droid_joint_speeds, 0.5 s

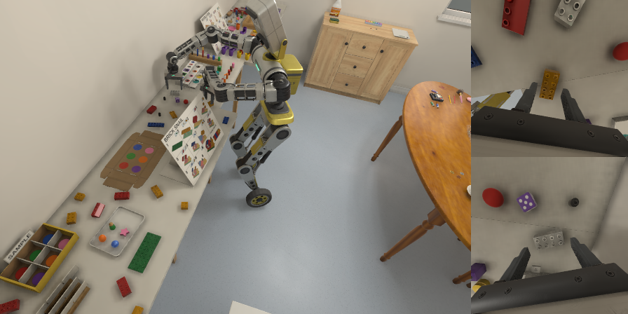R joints 94 35 -124 60 -70 65 -63, 558 -306 834, 0 0 -100, 99 -13 0, 80. L joints 76 -16 -98 72 79 -82 -53, 348 -160 826, 0 0 -100, 61 -79 0, 48. Torso joints 398. Base. Camera 582 1274 1892, -21 -64 -74, -97 21 10

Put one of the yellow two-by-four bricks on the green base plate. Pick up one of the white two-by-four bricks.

[-0.04, -0.01, 0.00, -0.02, 0.00, -0.03, -0.01, 0.27, -0.01, 0.00, -0.01, -0.01, -0.01, 0.01, 0.00, 0.57, 0.000, 0.000, 0.000, 0.000]
